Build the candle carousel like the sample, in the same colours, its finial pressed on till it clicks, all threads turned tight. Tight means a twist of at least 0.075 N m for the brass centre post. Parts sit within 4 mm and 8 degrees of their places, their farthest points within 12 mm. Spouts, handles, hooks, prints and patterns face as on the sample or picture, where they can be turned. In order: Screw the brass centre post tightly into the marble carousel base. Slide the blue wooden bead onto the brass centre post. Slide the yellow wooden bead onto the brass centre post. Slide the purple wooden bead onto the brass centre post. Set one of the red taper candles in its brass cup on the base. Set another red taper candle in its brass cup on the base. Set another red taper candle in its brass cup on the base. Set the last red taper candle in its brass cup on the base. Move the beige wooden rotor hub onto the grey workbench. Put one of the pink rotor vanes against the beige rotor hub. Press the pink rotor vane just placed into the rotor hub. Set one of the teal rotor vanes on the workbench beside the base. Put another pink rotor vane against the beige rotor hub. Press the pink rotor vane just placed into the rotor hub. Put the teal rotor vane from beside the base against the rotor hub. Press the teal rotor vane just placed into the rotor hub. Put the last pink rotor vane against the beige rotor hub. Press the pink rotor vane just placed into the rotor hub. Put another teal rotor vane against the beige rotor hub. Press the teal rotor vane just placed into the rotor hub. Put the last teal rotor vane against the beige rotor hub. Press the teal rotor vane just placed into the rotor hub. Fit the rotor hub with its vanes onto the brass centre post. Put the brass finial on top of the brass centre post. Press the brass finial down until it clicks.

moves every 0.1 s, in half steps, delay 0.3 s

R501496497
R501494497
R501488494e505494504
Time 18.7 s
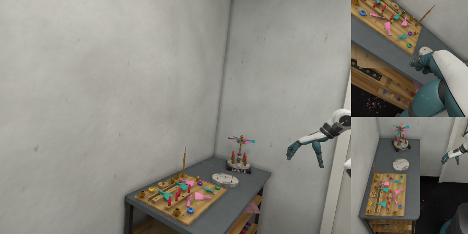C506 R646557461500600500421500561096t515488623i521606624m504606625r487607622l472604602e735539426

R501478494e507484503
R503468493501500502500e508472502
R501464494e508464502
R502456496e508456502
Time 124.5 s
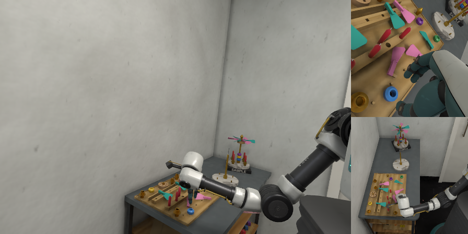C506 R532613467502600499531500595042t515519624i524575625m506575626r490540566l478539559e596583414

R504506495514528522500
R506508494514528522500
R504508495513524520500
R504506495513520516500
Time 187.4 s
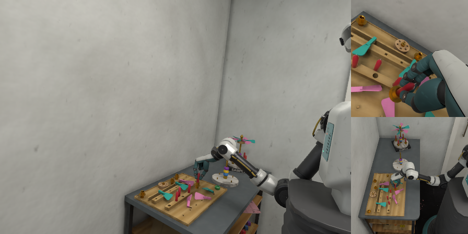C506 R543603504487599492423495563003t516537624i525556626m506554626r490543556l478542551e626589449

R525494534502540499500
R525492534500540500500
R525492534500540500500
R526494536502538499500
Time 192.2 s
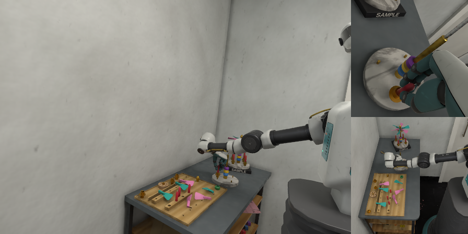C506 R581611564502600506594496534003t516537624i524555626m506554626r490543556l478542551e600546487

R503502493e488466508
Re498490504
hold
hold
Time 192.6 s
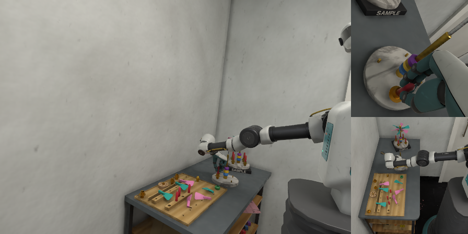C506 R581613564503600506594496534003t516537624i524555626m506554626r490543556l478542551e598540488

hold
R503496498498496501500e520542494
R503496498499490503500e537584488
R507496493499486503500
R507494493499486503500
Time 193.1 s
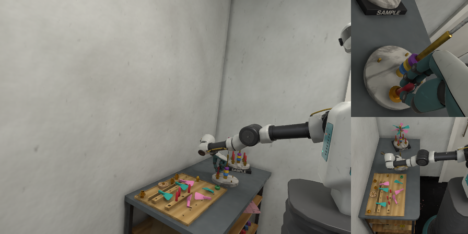C506 R581613564502600506594496534003t516537624i524555626m506554626r490543556l478542551e597539488

R504494495498488504500
R503498498498486504500t501509497i498492497m500496498
R503500498499486503500t501507498i498494497m500497498
R503500498499490503500r500500501l501500501
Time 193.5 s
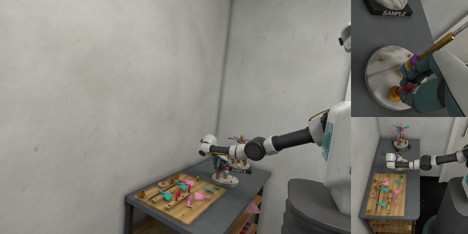C506 R582614564500600505591498542003t516537624i524555626m506554625r490543556l478542551e605555485

Ri498494498
Rm500497499
hold
Rt500506498i498494498
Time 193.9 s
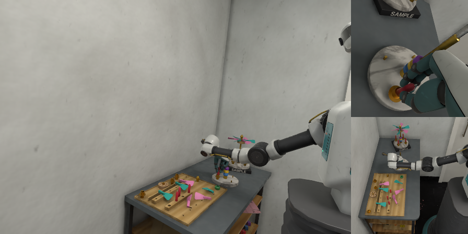C506 R582614564498600504587500549004t516536624i524556625m506554625r490543556l478542551e609560484

Rt500502499i499498499m500499499
Rt500499500i500501500m500501500
Rt500497500i500503500m500503500
Rt500495500i500505500m500506500
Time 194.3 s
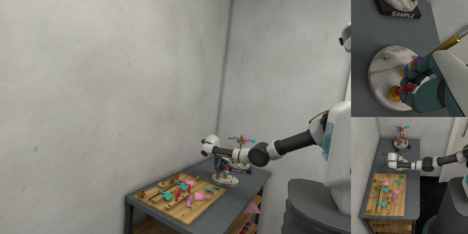C506 R582614564497600504587501550004t516536624i524556626m506554626r490543557l478542552e610560484

Rt500492500i500508499m500511499r500498503l500498502
Rr501497504l500499503
Rt499498500i500504500m500505500r500498506l501498506
R499494496i499500500l501499504
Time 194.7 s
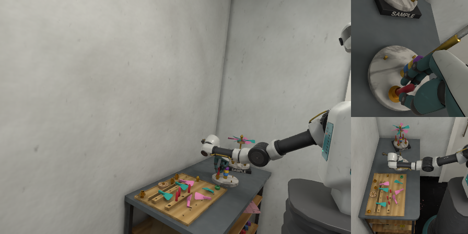C506 R582614564497600503587501550012t516532624i524560626m506558625r490543557l478542552e610560484

Rm500499501r500500503l500500503
R501492497t500501500r500500502l500500502
R502484496r500500502
R502476496r500500502
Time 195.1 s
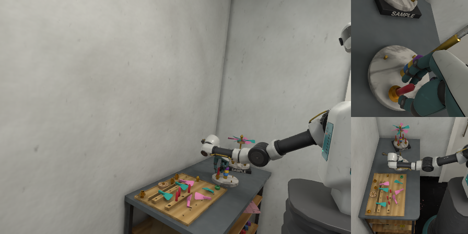C506 R582614564497600503587501550022t515529624i524565625m506565625r490540563l479540557e609560484

R501464494500496500500l500500501
R498456494500488500500t500499500i500501500m500501500
R493454490500480500500
R491458487499472498500
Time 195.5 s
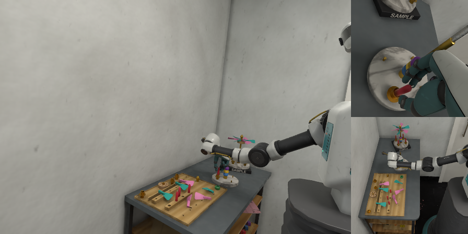C506 R582611564497600503587501550020t515529624i523564625m506564626r490540565l479540559e610561484

R488468482499466498500l501499500
R486476478499462498500
R484480475499460498500
R482484476499460498500
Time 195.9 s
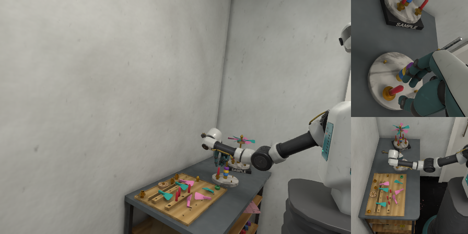C506 R580603562497600503577500563022t515528624i523565625m506565626r490540565l478540559e613564483

R482486476499458498500
R482488476499460498500
R481488474499460498500
R480490473499460498500
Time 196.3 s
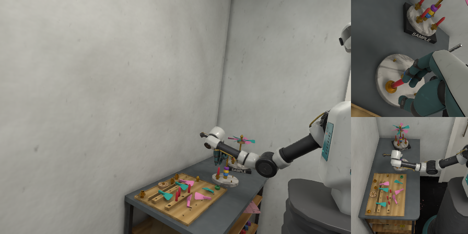C506 R576600558498600501556500583022t515528624i523565625m506565626r490540566l479539559e618570480

R480490473501460497500
R480492473501460497500
R479492471499460498500
R479494471499462498500
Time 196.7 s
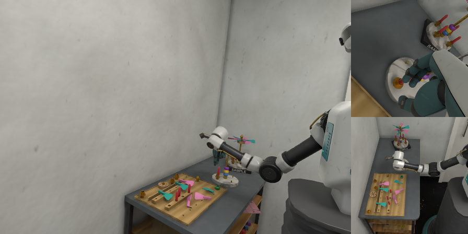C506 R572598553500600500529500596022t515528624i523565625m506565626r490540566l479539559e621575477

R480494473501462497500
R479494471501460497500
R479494471499460498500
R478494469499460498500
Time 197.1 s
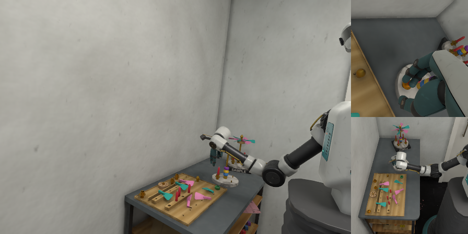C506 R568597547502600500500500600022t515528624i523565625m506565626r490540566l479539559e623578474

R479496471502460499500
R478496469502460499500
R478498469502460499500
R476498468502460499500
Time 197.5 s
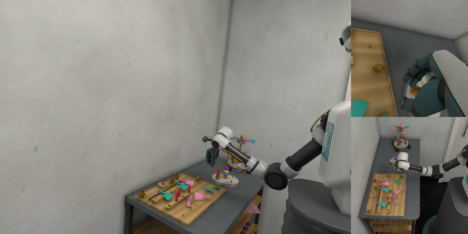C506 R563597541504600501471500596022t515528624i523565625m506565626r490540566l479539559e625580471

R476498468501460497500
R475498469501462497500
R475498469502460499500
R475498466502460499500
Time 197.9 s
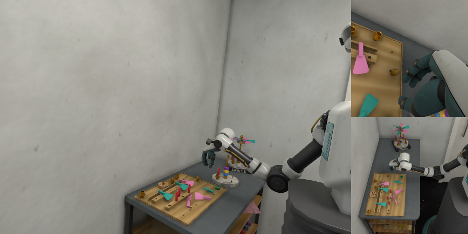C506 R558597535505600503444500583022t515528624i523565625m506565626r490540566l479539559e627582469

R475500466502460499500
R475500466502460499500
R475500466503460501500
R475500466503460501500
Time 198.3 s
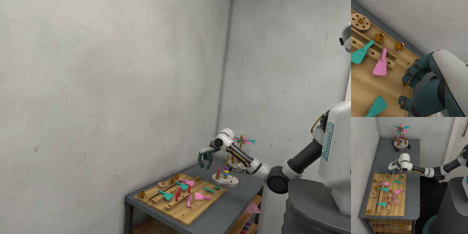C506 R553598529505600506423501563022t515528624i523565625m506565626r490540566l479539559e626583467

R474502464502460499500
R472502464502460499500
R473502463500460500500
R474504464500460500500
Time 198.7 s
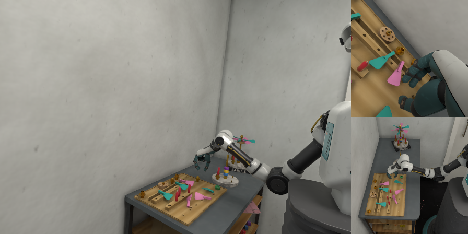C506 R547599523504600509407500538022t515528624i523565625m506565626r490540566l479539559e625583466

R473504463503460501500
R473504463503462501500
R472504461503460501500
R469504460503460501500
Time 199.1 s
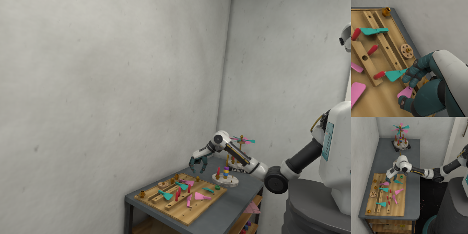C506 R541600515501599511400500509022t515528624i523565625m506565626r490540566l479539559e622582465

R469506460503460501500
R469506460501460502500
R470508458501460502500
R470508458503462501500
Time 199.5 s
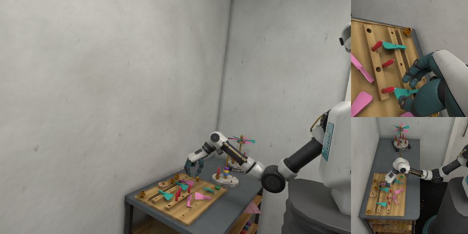C506 R535602508498599513402500480022t515528624i523565625m506565626r490540566l479539559e618581463

R469512456503460501500
R466512455502460503500
R465514454501460502500
R466516455501462502500
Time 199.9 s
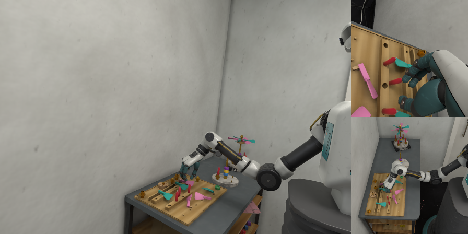C506 R528604499493599513412501452022t515528624i523565625m506565626r490540566l479539559e612578461

R468516459501464502500
R474516464501470502500
R480512473501478502500
R488508482501486502500
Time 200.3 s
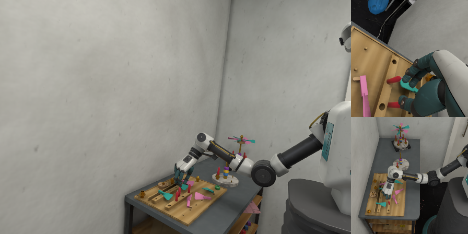C506 R520608490489599511430500429022t515528624i523565625m506565626r490540566l479539559e604574459

R495502489501492502500
hold
hold
hold
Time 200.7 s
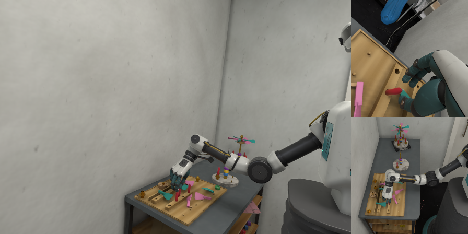C506 R516611485486599510441500419022t515528624i523565625m506565626r490540566l479539559e599570458

R501508497
R501522497
R501536497
R502540499m500499499
R502532499t500505499i500498500m500497499
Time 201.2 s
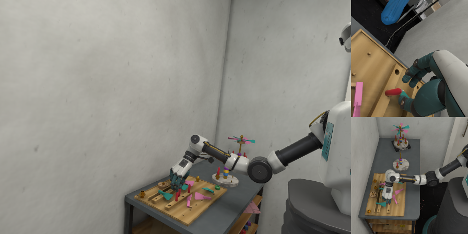C506 R516612485486598510441500419022t515528624i523565625m506565626r490540566l479539559e599570458

R501518497t500502500m500498500
R501508497t500503500i500499500m500498500
Rt500498500m500501500
Rt500503499i500498499m500498499
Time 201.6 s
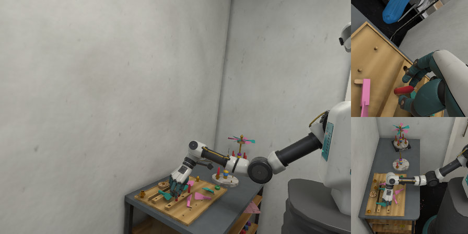C506 R516620485486598510441500419021t515529624i523565625m506564625r490540566l479539559e599570458

Rt500503500i500496500m500496500
hold
Rt500502501m500496501
Rt500503500i500496500m500496500
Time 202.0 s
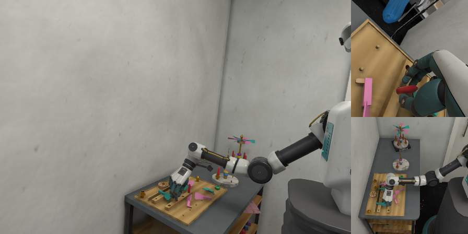C506 R516622485486598510441500419016t515532624i523563625m506562625r490540566l479539559e599570458

Rt500503500i500496500m500495500
Rt500504500i500495500m500495500
Rt500499500i500495500m500500499
Rt500501500i500498500m500498499
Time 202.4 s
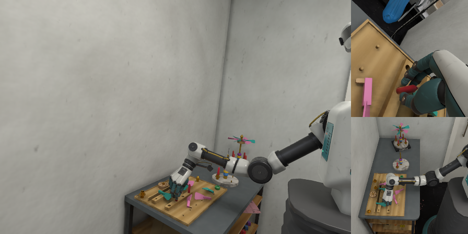C506 R516622485486598510441500419009t515535624i523558625m506557626r490540566l479539559e599570458

Rt500506498i500499499m500497498
Rt501511497i499499499m500495499r500500497l500500498
Rt501510497i499498499
Ri499497499r500500497l501500497
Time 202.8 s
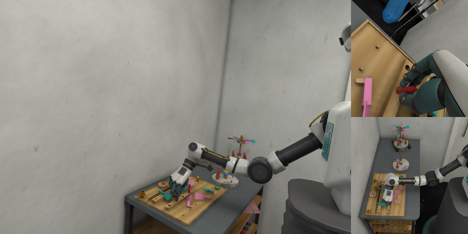C506 R516621485486598510441500419007t515533625i524555626m506556625r490540566l479539559e599570458

Ri499496499m500495498r500500497l501501497
Rt500507498r500500497
Rr500500497l500500498
Rr500501497l500500498
